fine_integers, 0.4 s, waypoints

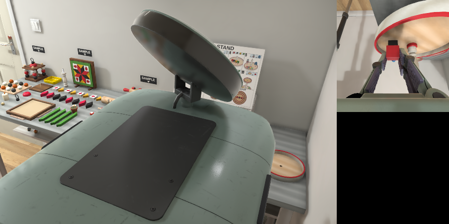R 565 136 110, 0 -74 -67, 100 0 1, 29. Base. Camera -343 -182 816, 79 36 -49, 42 -91 1
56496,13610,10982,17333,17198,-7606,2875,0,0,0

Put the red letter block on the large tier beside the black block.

56492,13792,10185,17380,17171,-7620,2507,-14,25,2
